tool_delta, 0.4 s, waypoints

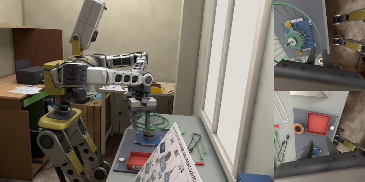R 36 403 976, 0 100 0, -96 0 -29, 42. L 1 451 1240, 0 100 0, -88 0 48, 22. Base. Camera 579, 1 25 97, 100 -4 0

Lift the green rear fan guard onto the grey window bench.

R500500500 L500500510 B500500500
